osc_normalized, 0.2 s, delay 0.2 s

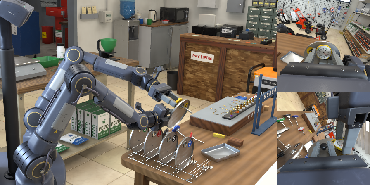R 645 -5 244, 83 54 -10, 26 -23 94, 25. L 659 -15 301, 61 -71 -35, -74 -67 8, 52. Camera 157 -1431 793, 22 93 -29, 98 -22 3

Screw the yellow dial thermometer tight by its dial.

[0.000, 0.000, 0.000, 0.000, 0.000, 0.000, 0.98, 0.000, 0.000, 0.000, 0.111, -0.141, -0.072, -0.22]
